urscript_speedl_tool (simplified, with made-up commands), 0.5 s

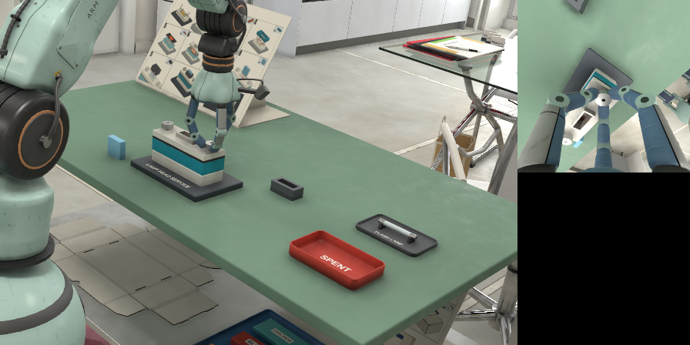R -36 547 1390, 1 100 0, -63 0 -78, 19, tips 0 -17 146, 15 9 147, -15 9 147. Base. Camera 629, 4 40 92, 99 -10 0

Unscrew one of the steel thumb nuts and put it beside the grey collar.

speedl(in_tool([0.000, 0.000, 0.000, -0.01, -0.01, 0.91]), a=5)
rq_move(213)
set_thumb([0.000, -0.025, 0.008])
set_index([0.030, 0.018, 0.013])
set_middle([-0.034, 0.015, 0.014])
set_base([0.000, 0.000, 0.000])
